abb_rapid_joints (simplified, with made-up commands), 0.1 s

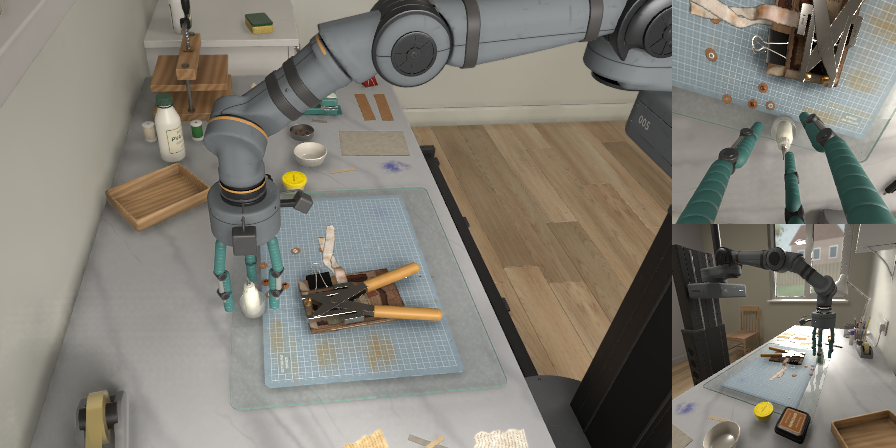R joints 10 -8 89 40 -16 60 -77, 706 -41 798, 0 0 -100, -86 51 0, 66. Torso joints 865. Camera 675 606 1462, -12 -77 -63, -99 12 4
MoveAbsJ [10.0,-8.5,88.9,39.9,-16.3,59.9,-76.8], v10, fine, tool0;
g_MoveTo 65.7;
Set_torso [865.0];

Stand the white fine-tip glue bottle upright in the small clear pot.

MoveAbsJ [11.1,-9.9,84.1,45.3,-16.1,59.1,-76.2], v300, fine, tool0;
